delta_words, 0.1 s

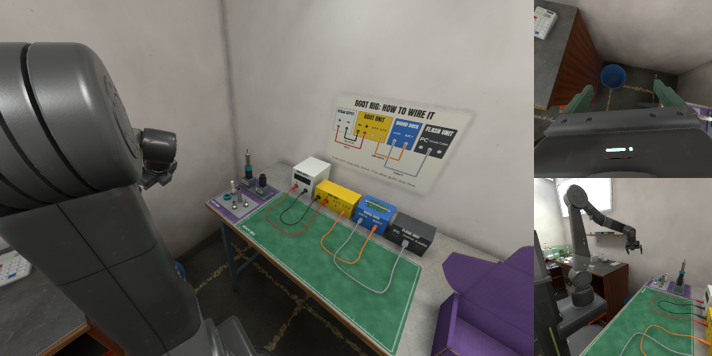R -375 385 527, -49 79 36, 47 -10 87, 110. Base. Head -36 34. Camera 587, 0 56 83, 100 0 0

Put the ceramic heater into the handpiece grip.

R right 51 down 7 away 21 cw 6 tipleft 1
